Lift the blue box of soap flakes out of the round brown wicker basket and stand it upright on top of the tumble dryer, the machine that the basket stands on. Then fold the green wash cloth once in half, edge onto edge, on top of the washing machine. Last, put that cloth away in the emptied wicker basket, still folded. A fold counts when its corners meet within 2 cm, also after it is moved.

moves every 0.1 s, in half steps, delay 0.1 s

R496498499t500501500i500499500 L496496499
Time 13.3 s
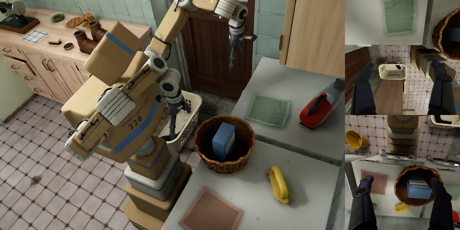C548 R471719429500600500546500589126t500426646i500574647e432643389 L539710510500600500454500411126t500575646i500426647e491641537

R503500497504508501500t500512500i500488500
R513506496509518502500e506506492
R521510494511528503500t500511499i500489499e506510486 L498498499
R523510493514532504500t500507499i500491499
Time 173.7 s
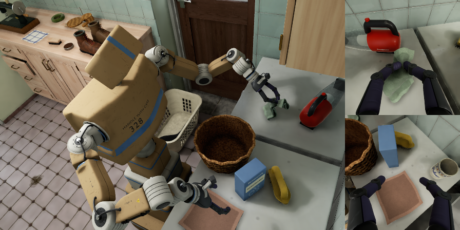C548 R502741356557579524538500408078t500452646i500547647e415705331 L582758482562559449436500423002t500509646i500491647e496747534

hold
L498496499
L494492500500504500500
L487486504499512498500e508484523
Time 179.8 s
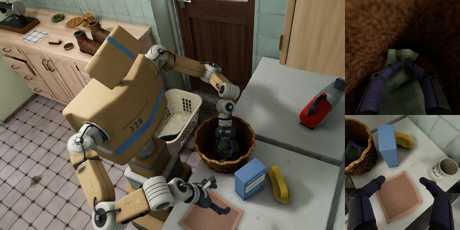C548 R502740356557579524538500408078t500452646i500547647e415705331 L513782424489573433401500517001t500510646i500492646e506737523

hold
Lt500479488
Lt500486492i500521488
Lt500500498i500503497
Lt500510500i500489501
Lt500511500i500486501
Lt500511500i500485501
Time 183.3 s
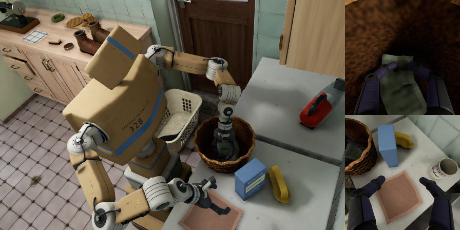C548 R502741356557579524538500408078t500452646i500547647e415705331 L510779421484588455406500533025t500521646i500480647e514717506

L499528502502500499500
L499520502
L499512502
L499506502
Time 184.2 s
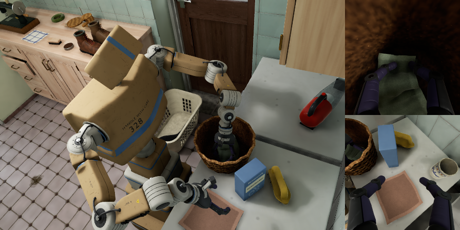C548 R502741356557579524538500408078t500452646i500547647e415705331 L510785421485588456406500533024t500521646i500480647e512720505

L495498497498490501500t500500501
L497498497498490501500
L498498499500492500500
L495498497500492500500t500501500
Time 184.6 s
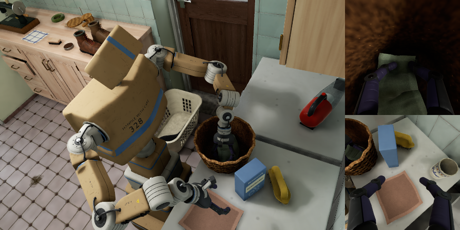C548 R502740356557579524538500408078t500452646i500547647e415705331 L510785420487588455404500527024t500521646i500480646e512721505

L496498499500494500500
hold
hold
L500498500500496500500
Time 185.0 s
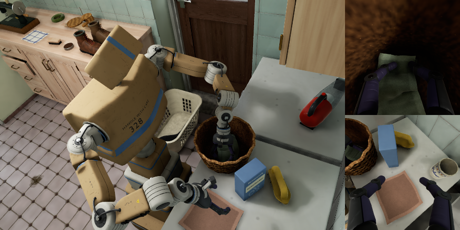C548 R502741356557579524538500408078t500452646i500547647e415705331 L509785420489588454403500524025t500521646i500480646e512722505

L499498498500490500500i500499501
L499498498500488500500
L499498498499488498500
L499498498499488498500
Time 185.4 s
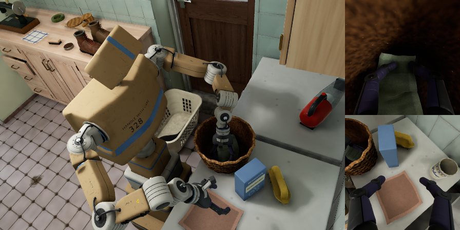C548 R502741356557579524538500408078t500452646i500547647e415705331 L510785419492588454402500517025t500521646i500480647e512722505

L499498498500490500500
hold
hold
hold
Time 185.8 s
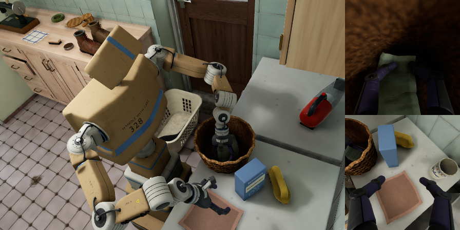C548 R502741356557579524538500408078t500452646i500547647e415705331 L510785419494588454401500512025t500521646i500480647e511723504

L499484502
L499468502498500501500
L500452508496500499500i500499500
L502444514494500500500i500500499
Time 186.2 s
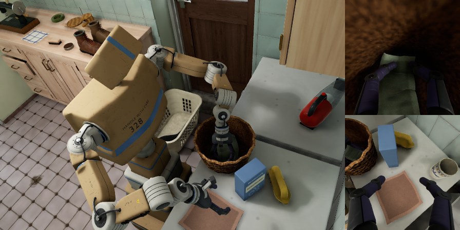C548 R502741356557579524538500408078t500452646i500547647e415705331 L510781419494588453401500512026t500521646i500479647e512721504

L505436524488502501500
L507430533484504502500e514478556
L508432542482504503500
L507430540482504503500
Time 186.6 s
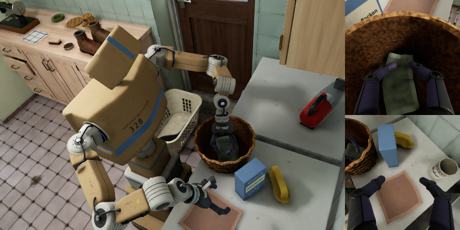C548 R502740356557579524538500408078t500452646i500547647e415705331 L511767424493583445401501513026t500521646i500479646e514718513

L507432540483504505500
L507432540485504504500
L507432540484502502500
L507432540484502502500
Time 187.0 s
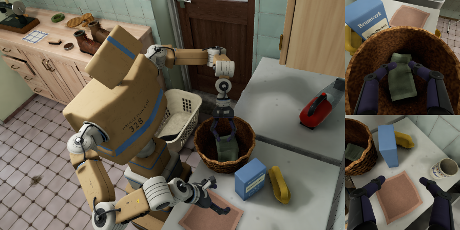C548 R502741356557579524538500408078t500452646i500547647e415705331 L513753432490576436401500515026t500521646i500479646e515714526

L505438538487502504500
L504440536488502503500
L504450528490502501500
L504460522492500500500
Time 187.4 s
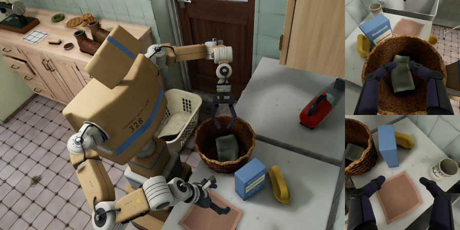C548 R502740356557579524538500408078t500452646i500547647e415705331 L515741439489569429401500516026t500521646i500479646e514711537

L501478512494500502500
hold
hold
hold
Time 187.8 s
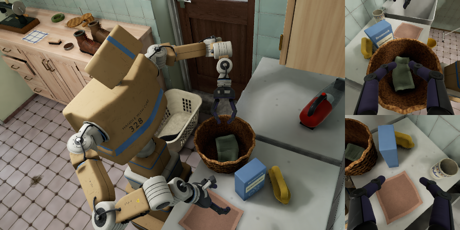C548 R502740356557579524538500408078t500452646i500547647e415705331 L515737441488567427401500516026t500521646i500479646e513710541

hold
hold
L496498501
L496498499
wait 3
L503492520498500501500t500512500i500488500
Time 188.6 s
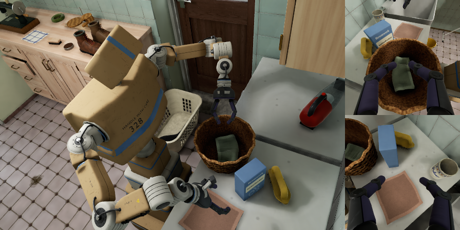C548 R502740356557579524538500408078t500452646i500547647e415705331 L515737441488567427401500516026t500521646i500479646e513710541

L510488537496498501500t500520500i500480500
L514486550494498500500
L515486554492498500500
L518486555492496500500
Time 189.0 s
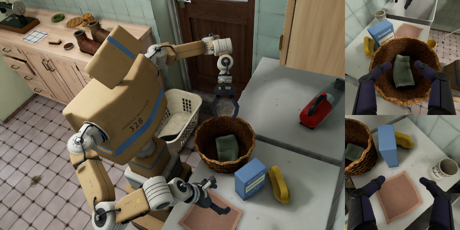C548 R502740356557579524538500408078t500452646i500547647e415705331 L517736447489565425401500515057t500538646i500464646e511710547

L518486555492496502500
L516486556492498502500
L518484555492498500500
L515486546494498500500
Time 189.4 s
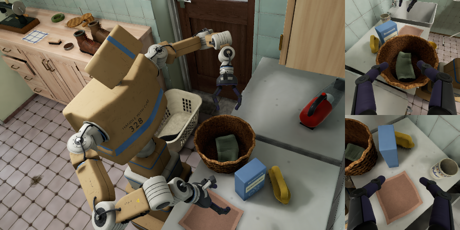C548 R502740356557579524538500408078t500452646i500547647e415705331 L521733459490560421401500513065t500541646i500460646e504709560

L510490537496498501500
L506492521
hold
hold
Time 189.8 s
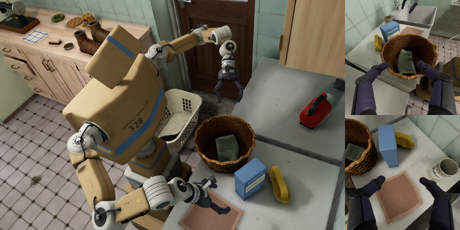C548 R502740357557579524538500408078t500452646i500547647e415705332 L524731466491558419401500512065t500541646i500460646e500707566

hold
L496498499
hold
L496498499
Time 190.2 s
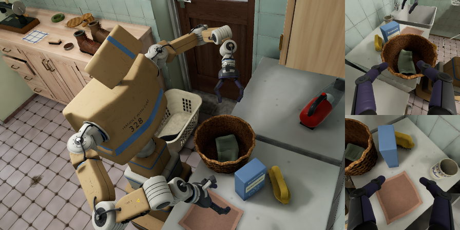C548 R502740356557579524538500408078t500452646i500547647e415705332 L524731466491558419401500512065t500541646i500460646e500707566

L496498499
hold
hold
hold
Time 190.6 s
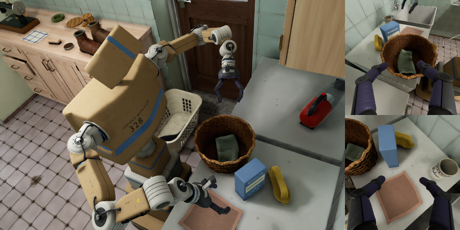C548 R502740356557579524538500408078t500452646i500547647e415705332 L524731466491558419401500512065t500541646i500460646e500707566

done
